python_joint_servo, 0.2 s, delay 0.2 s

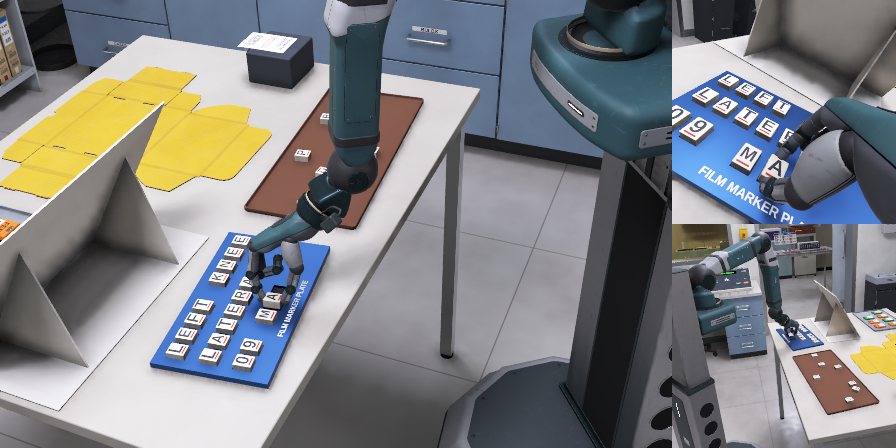R joints 0 67 110 -38 35, 588 28 30, 17 34 -92, 89 -46 -1, 12, tips 16 27 124, 16 65 125, 6 44 63. Torso joints 788. Base. Camera 689 1049 937, -16 -78 -61, -97 23 -5
arm.servo_j([0.007, 1.168, 1.913, -0.672, 0.605])
arm.gripper.move(0.012)
arm.move_thumb(0.016, 0.027, 0.124)
arm.move_index(0.016, 0.065, 0.125)
arm.move_middle(0.006, 0.044, 0.063)
torso.move(0.788)
base.move(0.000, 0.000, 0.000)

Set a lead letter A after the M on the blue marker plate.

arm.servo_j([0.008, 1.179, 1.906, -0.676, 0.603])
arm.gripper.move(0.000)
arm.move_thumb(0.017, 0.039, 0.121)
arm.move_index(0.017, 0.053, 0.122)
